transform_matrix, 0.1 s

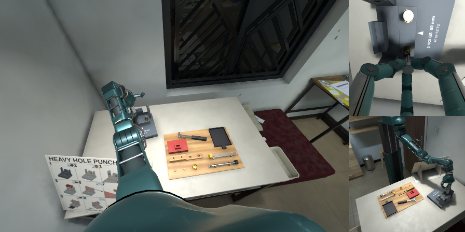R 699 -43 152, 0 0 -100, -80 60 0, 14, tips 0 -14 152, 15 8 152, -13 8 152. Base. Head -26 50. Camera 99 -34 775, 57 -29 -77, -44 -90 0
matrix: -0.603 -0.798 -0.002 0.699 -0.798 0.603 0.000 -0.043 0.001 0.002 -1.000 0.152; gripper: 0.014; thumb: 0.000 -0.014 0.152; index: 0.015 0.008 0.152; middle: -0.013 0.008 0.152
base: 0.000 0.000 0.000
head: -0.461 0.874

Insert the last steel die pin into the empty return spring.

matrix: -0.603 -0.798 0.003 0.700 -0.798 0.603 0.008 -0.044 -0.008 0.003 -1.000 0.139; gripper: 0.000; thumb: 0.000 -0.005 0.148; index: 0.002 0.000 0.145; middle: 0.000 0.002 0.145
